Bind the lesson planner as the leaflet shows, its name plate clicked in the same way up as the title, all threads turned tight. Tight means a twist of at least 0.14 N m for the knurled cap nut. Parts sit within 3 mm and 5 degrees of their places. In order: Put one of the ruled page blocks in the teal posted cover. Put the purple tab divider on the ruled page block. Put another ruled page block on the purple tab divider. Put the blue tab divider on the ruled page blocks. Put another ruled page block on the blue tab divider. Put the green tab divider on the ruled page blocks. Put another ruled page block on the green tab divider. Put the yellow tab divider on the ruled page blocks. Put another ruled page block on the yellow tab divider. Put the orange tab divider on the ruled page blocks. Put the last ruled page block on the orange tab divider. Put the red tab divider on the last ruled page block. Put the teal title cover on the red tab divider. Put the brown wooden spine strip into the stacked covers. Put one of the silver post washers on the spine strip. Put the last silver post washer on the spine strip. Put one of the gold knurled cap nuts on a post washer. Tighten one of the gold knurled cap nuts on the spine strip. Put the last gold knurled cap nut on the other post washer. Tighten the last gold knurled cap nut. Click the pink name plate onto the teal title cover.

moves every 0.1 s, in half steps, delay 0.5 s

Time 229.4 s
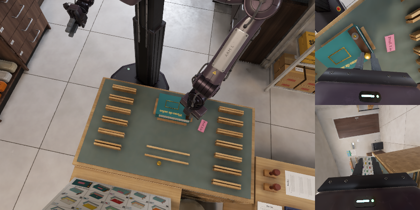C566 R407707435472514405509599512026e435643557 L552731343500600500552500414019e581601379

hold
L502498502500500498500
hold
hold
L502498502500500500511
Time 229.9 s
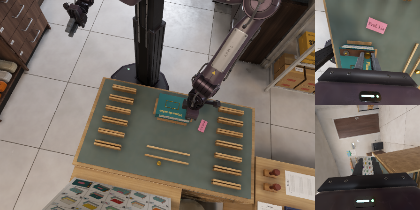C566 R407706435472514405509599512026e435643557 L552731343499600500477500403019e580600377

hold
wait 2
L498498502500492500500
L498498502500454500500
L498498502500414500500e504508504
L498498502500396500500
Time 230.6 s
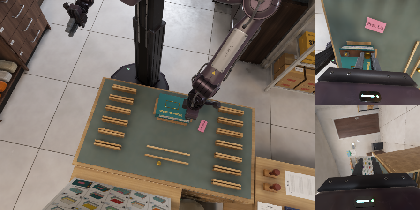C566 R407706435472514405509599512026e435643557 L552731343500600500475500403026e580600377

L498498502500392500500
L500500504500392500500
L500498502500392500500e504508506
L500498502500392500500
L498498502500392498500
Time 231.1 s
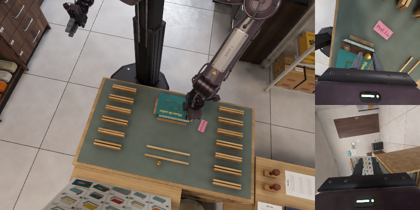C566 R407706435472514405509599512026e435643557 L552730343499600500529500404030e581601378

L498498502500392498500e504508504
L500498502500392500500
L500498502500392500500
L500500502500392500500e505508508
L498498502500392500500
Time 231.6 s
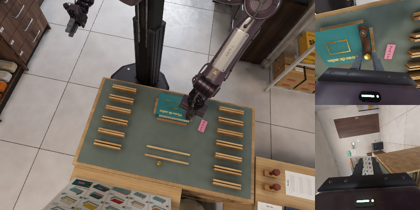C566 R407706435472514405509599512026e435643557 L552731343500600500597500475030e582602379

L500498502500392500500
L500498504500392500500
L498498502500392500500e505508508
L498498502500392500500
L500500502500392500500
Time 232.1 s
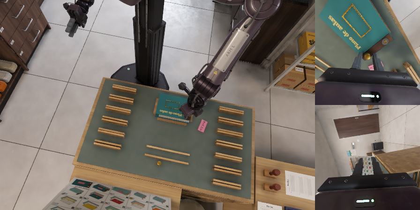C566 R407706435472514405509599512026e435643557 L552731343499600500571500570030e583604381

L502500504502394500500e504508506
L500498502500394500500
L498498502500392500500
L498498502500392500500e505512508
L498498502500392500500
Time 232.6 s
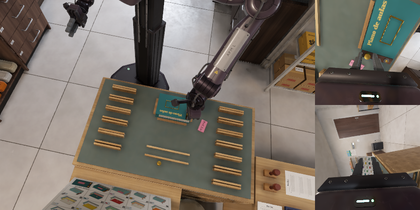C566 R407706435472514405509599512026e435643557 L552731343499600500486500599030e584605383

L498498502500392500500
L500498502500392500500e505512512
L500498502500400500500
L500498502500438500500
hold
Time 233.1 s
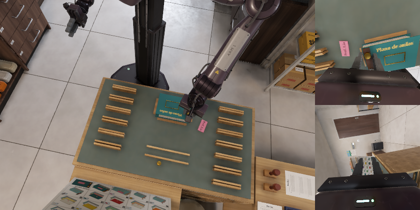C566 R407706435472514405509599512026e435643557 L552731343500600500408500540030e585608385

hold
L498498502500500500470
hold
hold
hold
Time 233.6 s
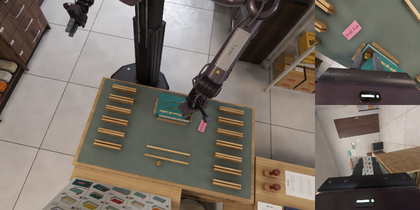C566 R407706435472514405509599512026e435643557 L553731343500600500407500463030e586610387

hold
hold
L500498502500508500500
L500498502500544500500
L500500502500582500500e500492494
L500500502500598500500
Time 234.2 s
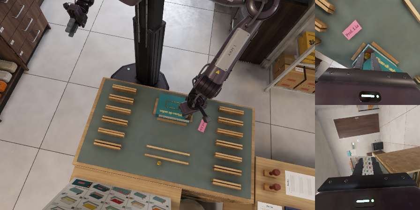C566 R407706435472514405509599512026e435643557 L552731343500600500407500463019e586610387

L500498502500602500500
L500498502500602500500e497492492
L498498502500602500500
L498498502500602500500
L498498502500602500500e498494496
